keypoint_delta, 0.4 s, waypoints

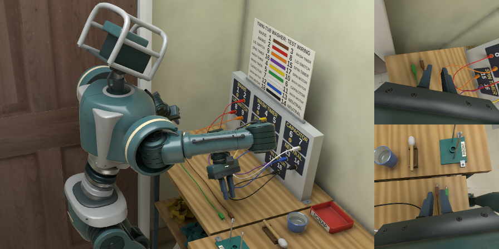R 199 1060 1375, 26 87 -42, -84 -1 -54, 17. L -10 1035 1840, 34 71 61, 93 -37 -9, 24. Base. Camera 1149, 2 49 87, 100 -5 0

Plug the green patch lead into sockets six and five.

R483538490487500488482500498 L485547517456535490453525470 B500500500
